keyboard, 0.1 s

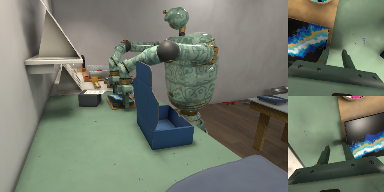R -192 356 1191, 1 100 0, 37 0 -93, 40. L -98 356 966, 0 100 0, 37 0 -93, 40. Base. Camera 391, 1 30 95, 100 -2 0

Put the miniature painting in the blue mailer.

R> d1 f1 s3 L> a1 w3
